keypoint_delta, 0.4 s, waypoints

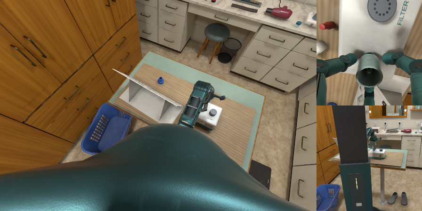R 247 752 394, 0 100 0, -74 0 -67, 49, tips 0 -32 153, 29 17 152, -29 17 152. Base. Head 9 63. Camera 894, 0 89 46, 100 0 0

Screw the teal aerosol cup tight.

R500500500483501472513501528t500514497i486493496m514492496 B500500500
